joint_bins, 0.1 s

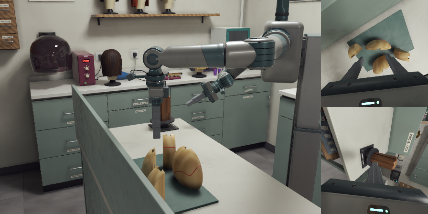R joints 46 26 -91 132 -11 -82 -17, 518 36 140, 77 39 -50, 45 23 87, 0. L joints 109 87 -112 77 -88 88 12, 456 756 242, 0 -1 -100, 38 -93 1, 85. Torso joints 844. Base. Camera 94 1742 635, 32 -91 -28, -94 -33 -1

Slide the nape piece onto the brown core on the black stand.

128 128 128 128 128 129 128 0 126 127 128 116 129 128 131 163 129 128 128 128
